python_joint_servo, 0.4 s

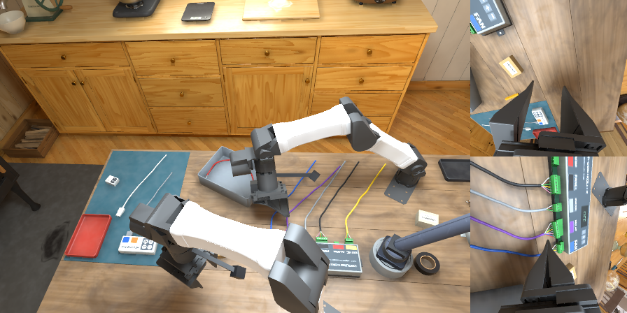R joints 46 51 51 80 57 5, 285 74 68, -41 36 -84, -53 65 53, 0. L joints -13 9 89 82 88 -8, 325 363 149, 3 -3 -100, -9 100 -3, 53. Camera 65 488 880, 45 -47 -76, -78 -63 -8
right.servo_j([0.809, 0.882, 0.892, 1.394, 1.001, 0.090])
right.gripper.move(0.000)
left.servo_j([-0.231, 0.153, 1.545, 1.424, 1.536, -0.141])
left.gripper.move(0.053)

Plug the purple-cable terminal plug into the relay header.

right.servo_j([0.842, 0.881, 0.988, 1.325, 0.979, 0.115])
